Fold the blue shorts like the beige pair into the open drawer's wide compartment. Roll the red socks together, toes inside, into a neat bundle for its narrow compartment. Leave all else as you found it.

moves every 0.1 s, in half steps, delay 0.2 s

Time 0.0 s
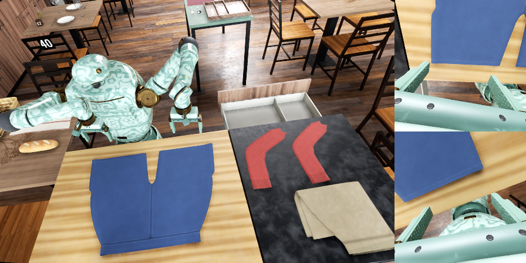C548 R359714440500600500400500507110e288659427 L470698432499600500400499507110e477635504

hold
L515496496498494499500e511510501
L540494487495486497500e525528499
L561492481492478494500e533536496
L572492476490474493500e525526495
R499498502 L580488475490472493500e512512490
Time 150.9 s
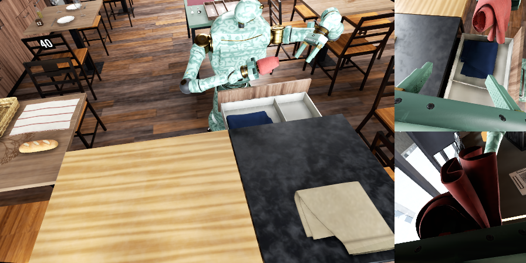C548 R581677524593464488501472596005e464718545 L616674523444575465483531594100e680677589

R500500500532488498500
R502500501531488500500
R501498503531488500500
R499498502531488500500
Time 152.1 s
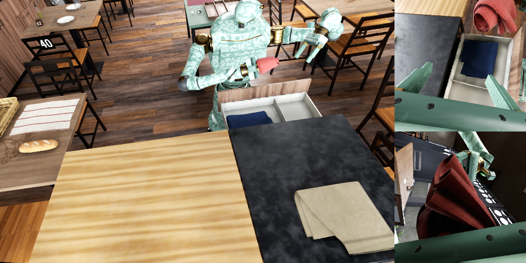C548 R581677524595470490478414547005e461712544 L616674523444575465483531594100e680677589

R501498503525492499500
R501500503516496499500
hold
hold
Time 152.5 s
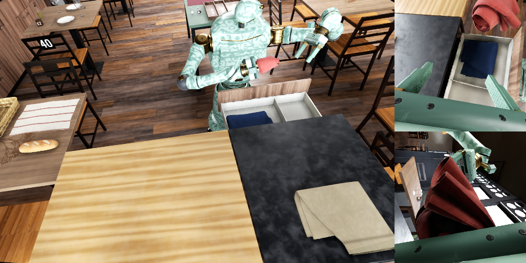C548 R581677524596472490475407526005e461710543 L616674523444575465483531594100e680677589

hold
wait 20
R499498502490502502500
R499498502478506504500
R499500502474508507500
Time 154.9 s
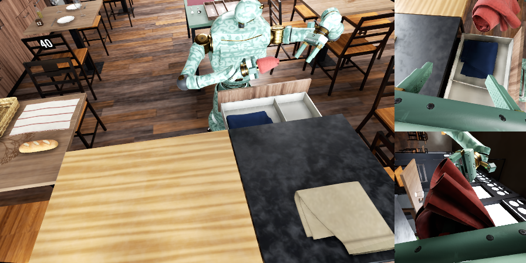C548 R581677524596472490475406525005e461710543 L616674523444575465483531594100e680677589

R501500503474508507500
R499498502472508506500
R499498502470506507500
R499498502470506507500
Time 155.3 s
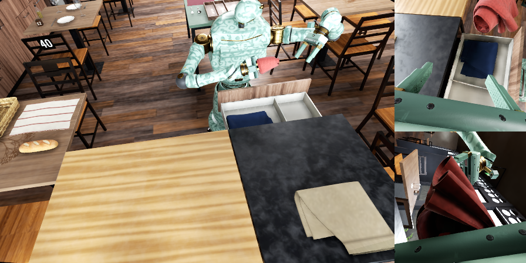C548 R581677524596475490482412544005e460707543 L616674523444575465483531594100e680677589

R500498500470508507500
R502500501469508509500
R501498503469506509500
R499498502467506508500
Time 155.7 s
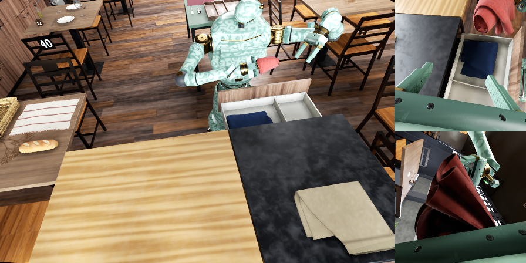C548 R581677524597478490489424564005e459704542 L616674523444575465483531594100e680677589

R499498502467506508500
R499500502467506508500
R499500502468506506500
R499498502468506506500
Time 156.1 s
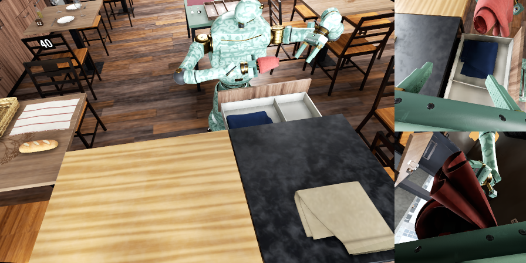C548 R581677524598482491496440580005e458699542 L616674523444575465483531594100e680677589

R499498502467506508500
R499498502467506508500
R502500501467504508500
R502498501467504508500
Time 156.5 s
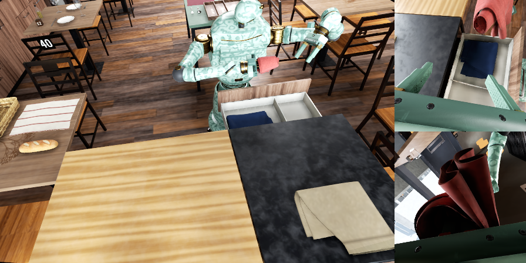C548 R581677524598485491504465594005e457695542 L616674523444575465483531594100e680677589

R499500502467504508500
R499498502467504508500
R499498502467504508500
R499498502467504508500
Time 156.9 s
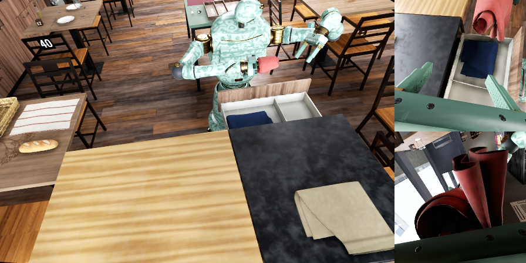C548 R581677524599489491508490599005e457690542 L616674523444575465483531594100e680677589

R499500502470502507500
R500500500470502507500
R500498500470502507500
R499498502470502507500
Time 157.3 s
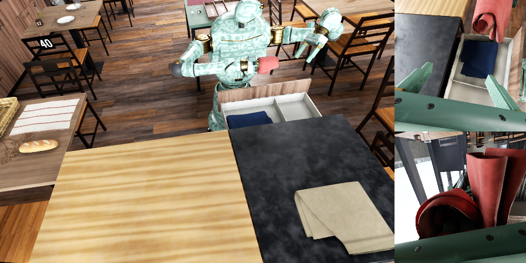C548 R581677524599492491510515598005e456686542 L616674523444575465483531594100e680677589

R499498502470502505500
R499498502472500506500
R499500502475500505500
R499498502485502504500
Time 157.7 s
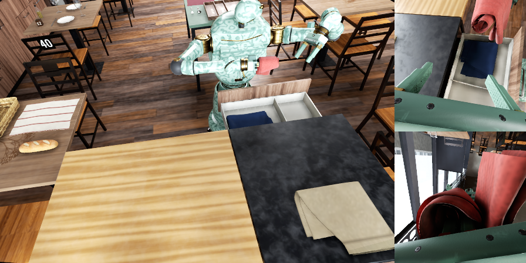C548 R581677524599495491510537592005e456683542 L616674523444575465483531594100e680677589

hold
hold
R500500500
hold
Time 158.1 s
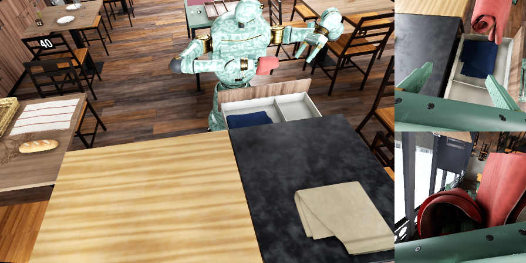C548 R581677524600497491510546588005e456680543 L616674523444575465483531594100e680677589

hold
hold
hold
hold
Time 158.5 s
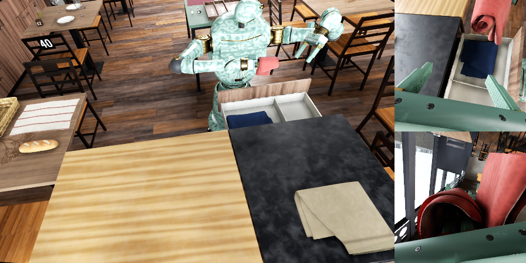C548 R581677524600497491510546588005e456680543 L616674523444575465483531594100e680677589

hold
hold
hold
hold
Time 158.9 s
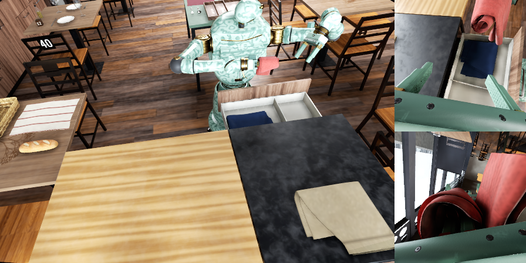C548 R581677524600497491510546588005e456680543 L616674523444575465483531594100e680677589

hold
hold
hold
hold
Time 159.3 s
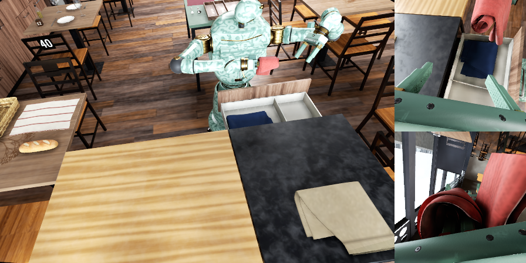C548 R581677524600497491510546588005e456680543 L616674523444575465483531594100e680677589

hold
hold
hold
hold
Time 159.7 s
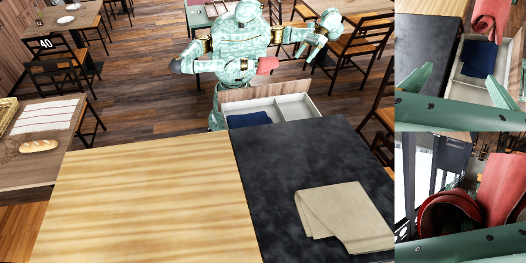C548 R581677524600497491510546588005e456680543 L616674523444575465483531594100e680677589

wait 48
L488502501496500491493
L479506498494500481500
L470508496490498475493
L468510497488498471500
L466508496488498471493
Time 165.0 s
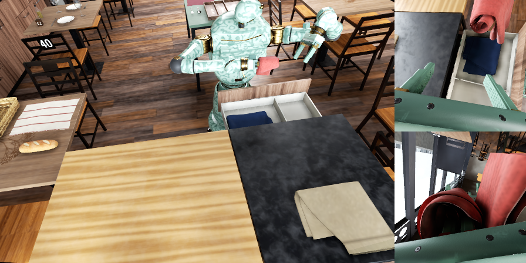C548 R581677524600497491510546588005e456680543 L613675523451579462486536592086e679676588

L464508495487498469500
L462508495488498467497
L462508496487498469500
L465506498487498469500
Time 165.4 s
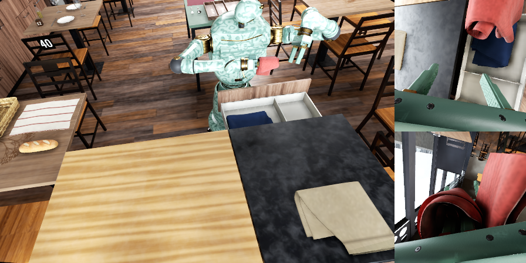C548 R581677524600497491510546588005e456680543 L605678522471584454495547588076e674671581

L468506497488498471500
L470506496490500475500
L475504496493500479500
L487500500495500488500
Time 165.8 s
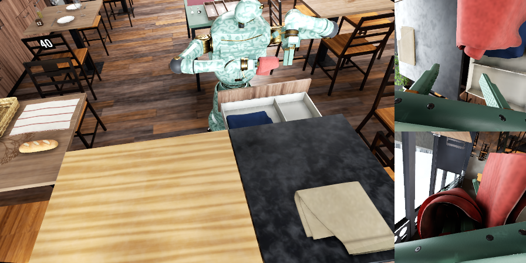C548 R581677524600497491510546588005e456681543 L598680521491583445505555583076e666664575

hold
hold
hold
hold
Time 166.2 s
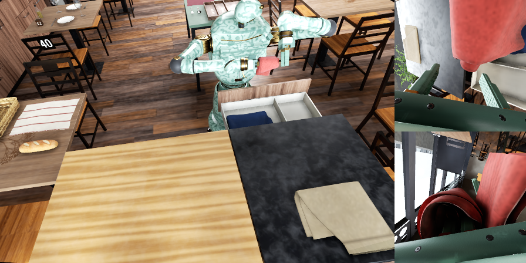C548 R581677524600497491510546588005e456680543 L595680520497582443510557581076e662660572

hold
L499500502
hold
hold
hold
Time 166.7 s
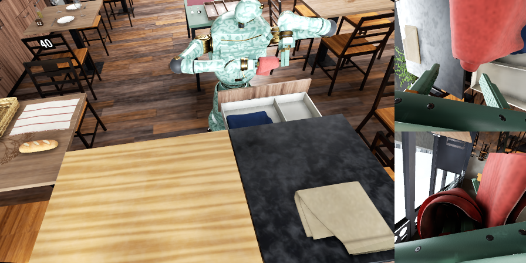C548 R581677524600497491510546588005e456680543 L595680520497582443510557581076e662660572

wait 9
L487500503
L474500503
L465500503
L462502504
L465502503500498500500
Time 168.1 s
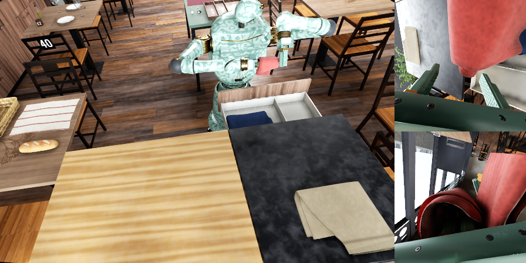C548 R581677524600497491510546588005e456680543 L592681520497582443510557581076e660659571

L470500503
L483500503
L495500502
hold
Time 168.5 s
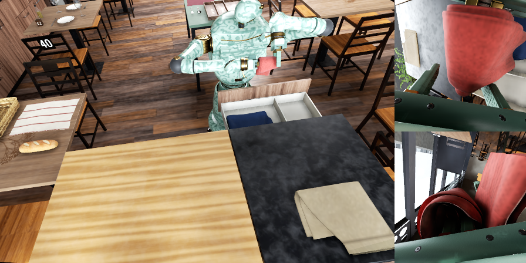C548 R581677524600497491510546588005e456680543 L586681521498582443509557582076e654656567

L499498502
hold
hold
hold
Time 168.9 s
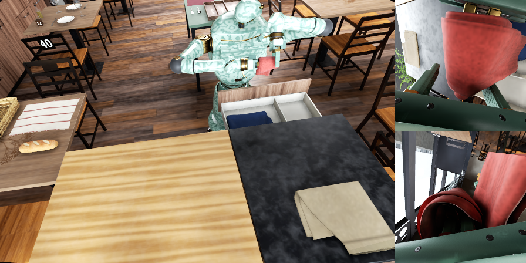C548 R581677524600497491510546588005e456680543 L584681521497582443509557582076e654656567

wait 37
L501498503500500500497
hold
hold
L500500500500500500497
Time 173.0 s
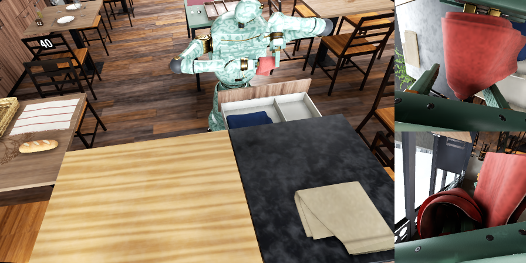C548 R581677524600497491510546588005e456680543 L584681521497582443509557582076e654656567

hold
L499498502500500500497
hold
L499498502500500500497
